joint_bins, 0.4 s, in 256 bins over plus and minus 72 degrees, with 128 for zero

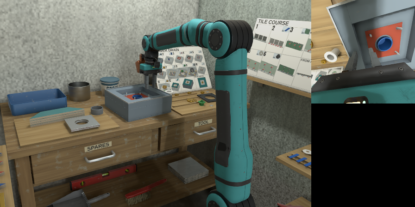R joints 4 6 97 0 76 -6, 715 -44 117, 0 0 -100, -4 100 0, 34. Camera -466 682 517, 79 -51 -34, -53 -85 3

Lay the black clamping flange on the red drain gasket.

143 128 127 128 129 117 92
